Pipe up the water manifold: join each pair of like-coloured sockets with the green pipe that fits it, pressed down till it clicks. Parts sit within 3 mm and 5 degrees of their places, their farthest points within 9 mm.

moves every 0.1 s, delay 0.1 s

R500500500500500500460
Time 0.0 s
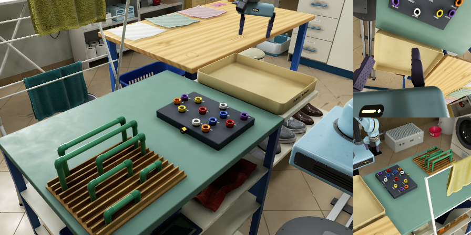C534 R551580487491599495402492518072e625500458

R496500495500500500460
R489501486500500500460
R481504476500500500466
R475508469499501501500
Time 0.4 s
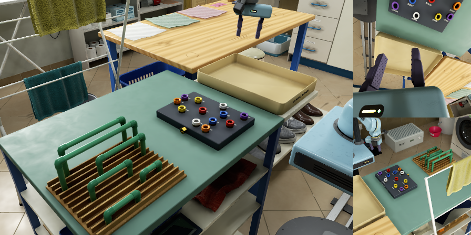C534 R548581483491600495402492518039e624500458

R472513465498502504500
R471518463496503506500
R470522463494505509500
R470526465492506511500
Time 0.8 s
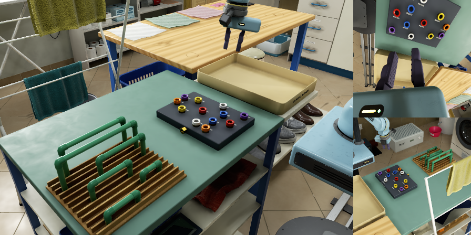C534 R534589466483598490404485524026e615503459

R472528465491506512500
R473529467491506512500
R473531467491507512500
R474531468490507511500
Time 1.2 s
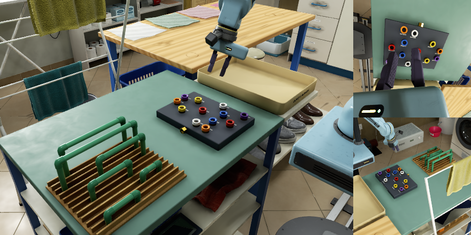C534 R522601451465591480410473536026e606507462

R474531468490506511500
R474531469490506512500
R474532468489506512500
R474531468489505511500
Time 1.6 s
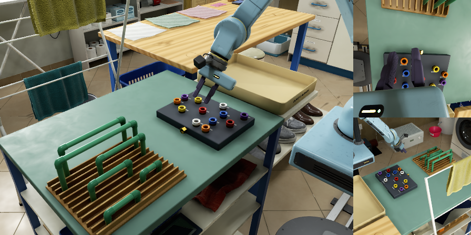C534 R511615436448580470419466548026e591517471

R474529469489505511500
R473528467489505511500e460550530
R472526467489504510500e460551519
R471524464490503509500e461551509
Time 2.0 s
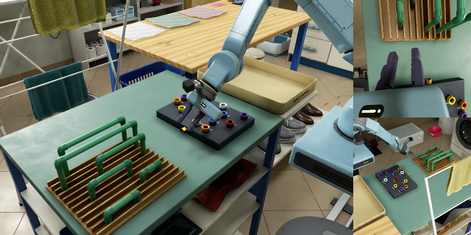C534 R499627422435566462428463559026e574537482

R472521466493503506500e465544497
R473519467496502504500e470534485
R477515472e477524480
R482512479
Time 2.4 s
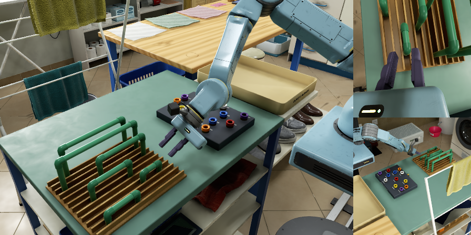C534 R488635408430559459432463564026e561552477

R488507488
R495502495
hold
hold
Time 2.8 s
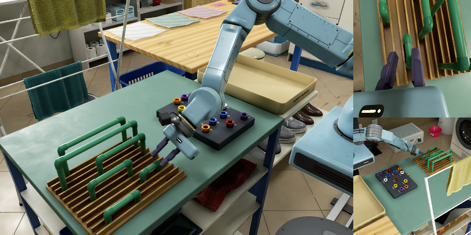C534 R485637404430559459432463564026e558554474

R499501500
R496506499
R493512498500501500500
R491515498
R491515498
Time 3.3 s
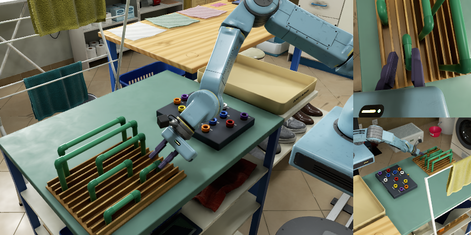C534 R482640404430559460433463564026e556559473

R494513498
R497509498
R499505499
hold
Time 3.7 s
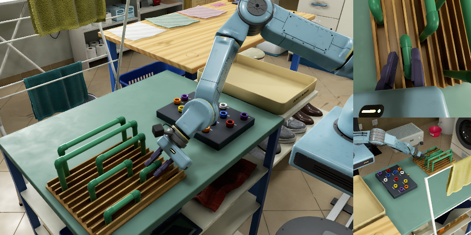C534 R480645403430559460433463564026e554562472

hold
R500500499501500500474
hold
R500500500500500500500
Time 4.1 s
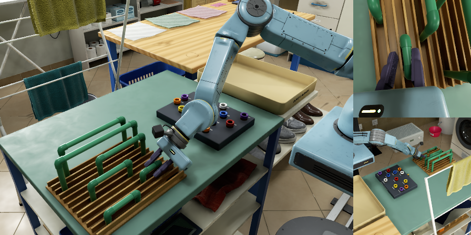C534 R480645403429559460433462564018e554562472

hold
hold
hold
hold
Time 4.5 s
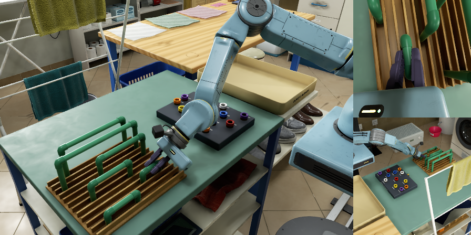C534 R480645403430559460433463564013e554562472

hold
R501489501
R504476505
R512468515
R520469526
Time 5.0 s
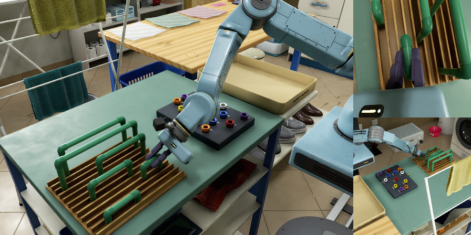C534 R483637406429559460433463564013e558554474

R527475534
R531482538
R533488541
R534492543
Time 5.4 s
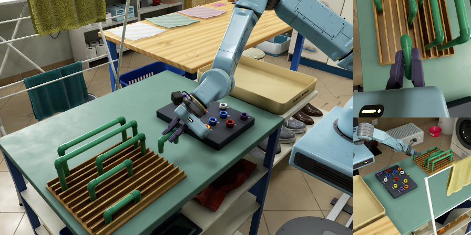C534 R496628422429559461433463564013e572545489

R534495542
R534496543
R534497542
R534499542e541499534
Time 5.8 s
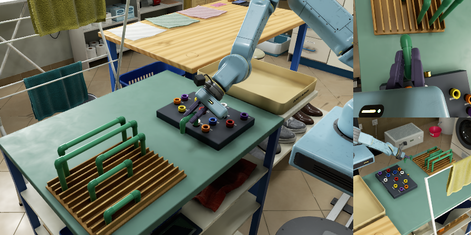C534 R511626441430559461433462564013e588543506

R535501542e544502534
R534502541499501501500e546505533
R533504541e547508530
R529506537500500500500e543510526
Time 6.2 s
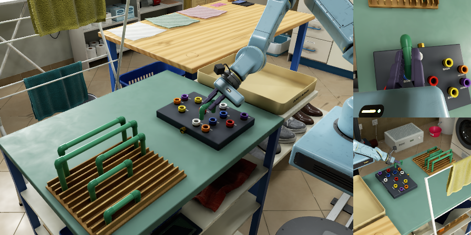C534 R526627459429558461434462565013e608545521

R522510528
R514513517
R507510508
hold
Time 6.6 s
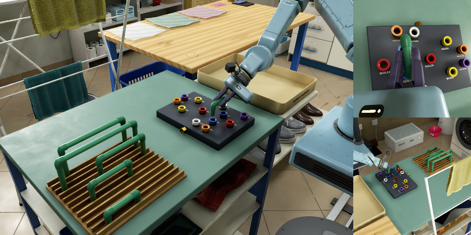C534 R532632468429559461433462564013e617549527

hold
hold
hold
R500503501
R500507502499501499500
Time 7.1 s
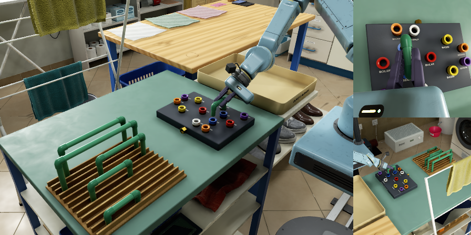C534 R533632468429559461433462564013e618550528

R500508502
R500508501
R501508500
R500508500
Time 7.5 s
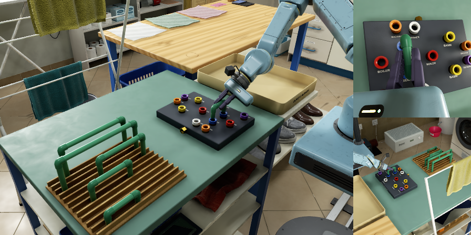C534 R533635469429559461434463565013e617553529

R500509500
R500510500
R500510499
R499511499
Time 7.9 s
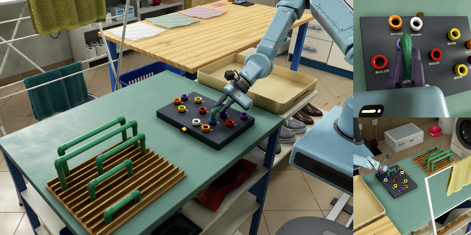C534 R533640469429559461434463565013e615558530

R498510499
R496513498
R495514498
R495516498
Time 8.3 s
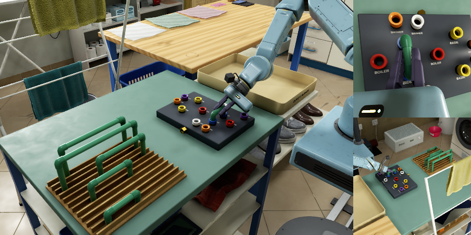C534 R533640469429559461434463565013e614558530

hold
hold
R497510499
R498504500
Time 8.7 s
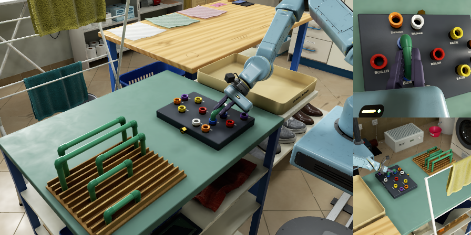C534 R533640469429559461434463565013e615558531

R499501500
R500499501
R500498501
hold
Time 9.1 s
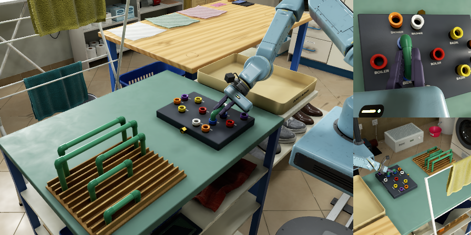C534 R533640469429559461434463565013e615558531

hold
R500498501499500499513
hold
hold
hold
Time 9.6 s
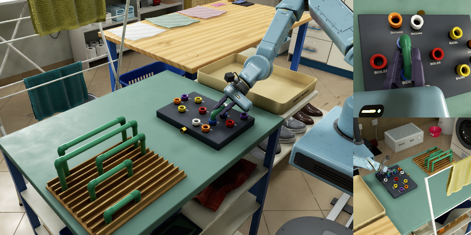C534 R533640469429559461434464565026e616558531

R499501500500500500500
R498501501
R499496498501500501500
R501486493
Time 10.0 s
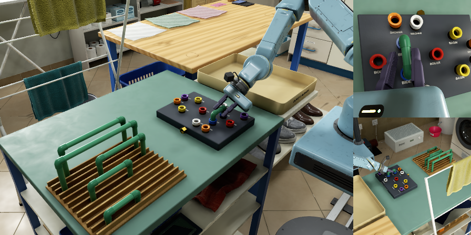C534 R532640469429559461434463565026e615557530

R497480483500500500500
R488481472
R479486463
R475490459
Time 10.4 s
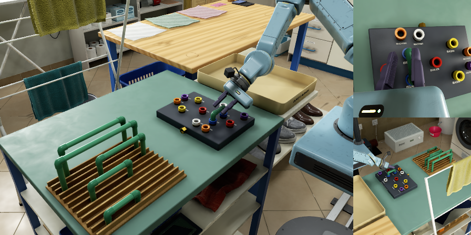C534 R530633462429559461434463565026e611550525

R472494458
R470496458e456492466
R471498459500499500500e459494465
R471498458
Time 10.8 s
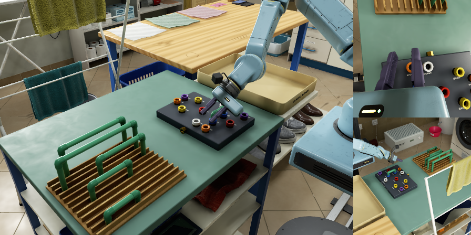C534 R517630441429559461434463565026e588545508

R470498459
R471498459
R471499458
R470500458499499500500
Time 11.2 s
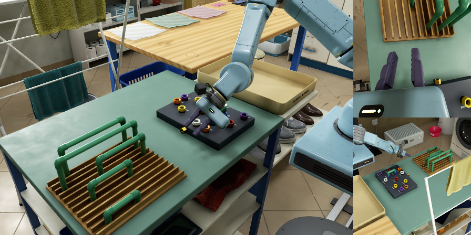C534 R504629423429558460433463565026e573545491

R471500458
R471501459
R471502457
R470503458
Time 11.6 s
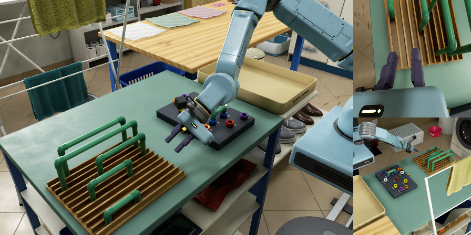C534 R491629404430558459433464564026e562548474

R470505459
R471507459
R472510460
R474514463500499500500
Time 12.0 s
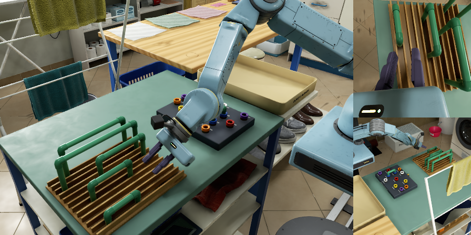C534 R479631388430558459433464564026e556551460

R478516470
R483516480
R490511489
R496505496
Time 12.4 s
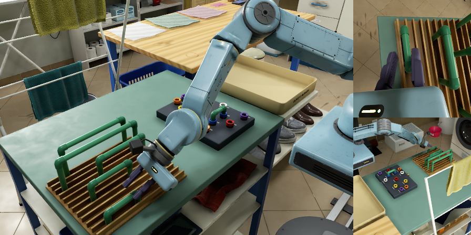C534 R469637374430558458432464564026e550561444

hold
R500500500
hold
R498503500
R495507499499501500500
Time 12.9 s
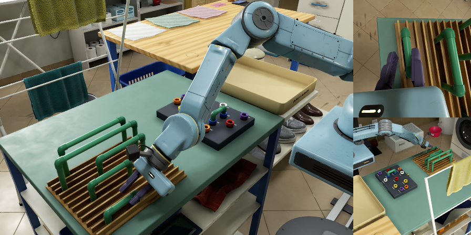C534 R469638374430558458432464564026e549562443

R494511498
R494513497
R495512498
R497510498
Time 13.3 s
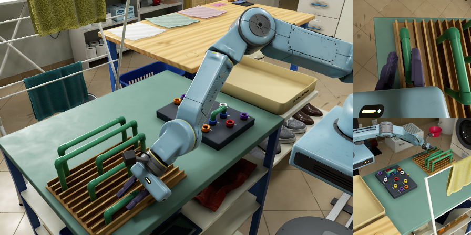C534 R466643373430557458433465565026e547567442

R498506499
hold
R500501500
R500500500500500500474
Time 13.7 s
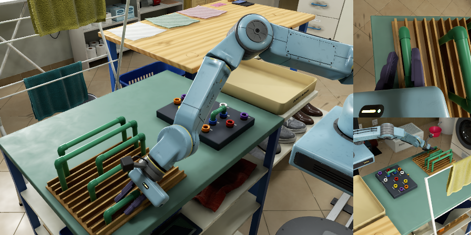C534 R465645372430557458433465565026e547569442

R500500500
hold
hold
hold
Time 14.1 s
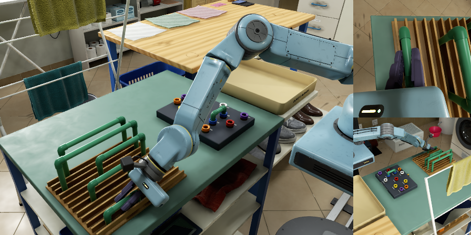C534 R465645372430557458433465565013e547569442

hold
hold
hold
R500489501
R501477503
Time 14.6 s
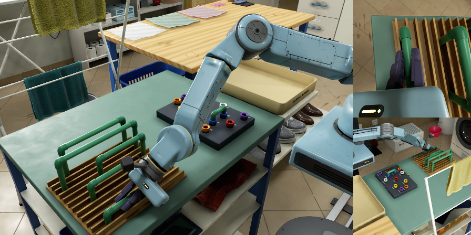C534 R465645372430558458432465565013e547568442

R502464507
R504459513
R508459523
R511464531
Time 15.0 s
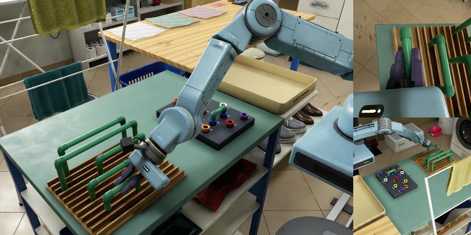C534 R467629376429557458433464565013e553553445

R514473539
R517482544
R517490546
R517495547
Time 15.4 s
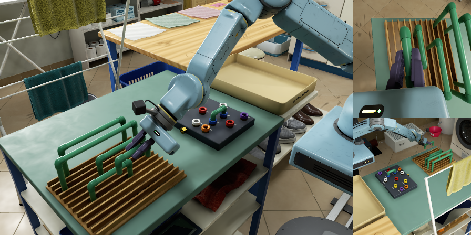C534 R474619394430558458433464565013e561543462

R518499548
R518501549500500501500
R518503549
R517504548
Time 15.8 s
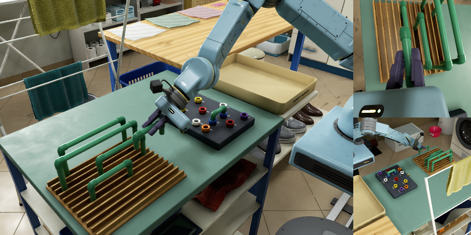C534 R481618415429557459433464565013e569544483

R518505548
R518506548
R518507548
R517507547501500500500
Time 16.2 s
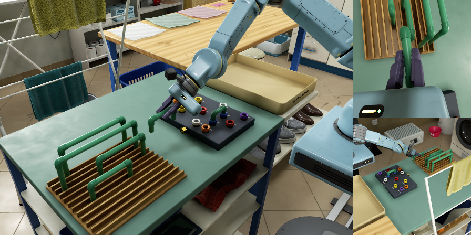C534 R489621437429557459433464565013e580546501

R517507548
R518508548
R518508547
R518507548
